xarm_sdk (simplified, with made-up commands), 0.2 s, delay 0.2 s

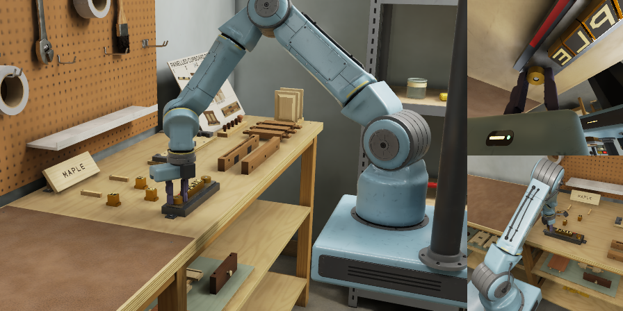R 552 23 39, 0 1 -100, -62 -79 0, 26. Base. Camera -49 1279 551, 34 -90 -28, -94 -35 1
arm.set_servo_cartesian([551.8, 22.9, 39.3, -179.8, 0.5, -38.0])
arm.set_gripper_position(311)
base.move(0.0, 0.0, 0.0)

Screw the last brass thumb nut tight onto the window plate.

arm.set_servo_cartesian([546.6, 34.1, 38.3, -180.5, 0.3, -91.6])
arm.set_gripper_position(171)
